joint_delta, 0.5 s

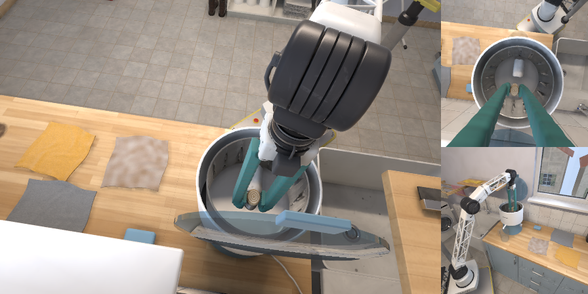R joints -27 24 53 0 102 -19, 799 367 315, 2 1 -100, -71 70 -1, 33. Torso joints 190. Camera 995 444 913, -32 -35 -88, -80 60 5

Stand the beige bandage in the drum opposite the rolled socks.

R494508569503436509495
